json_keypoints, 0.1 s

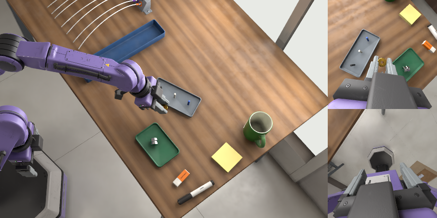R 350 -78 267, 0 0 -100, 0 -100 0, 94. L 714 131 91, 54 -12 -83, -23 -97 -1, 23. Camera 639 -387 1283, 6 39 -92, 100 -4 5
{"right": {"points": [350.3, -77.5, 387.0, 350.2, -20.6, 267.0, 350.3, -134.6, 267.0]}, "left": {"points": [648.4, 145.9, 191.2, 708.5, 110.0, 91.3, 718.5, 152.1, 91.6]}}

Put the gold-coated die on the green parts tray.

{"right": {"points": [350.1, -77.5, 387.1, 350.0, -20.5, 267.1, 350.1, -134.5, 267.1]}, "left": {"points": [650.9, 88.4, 190.8, 712.7, 60.7, 91.3, 718.1, 80.1, 91.3]}}
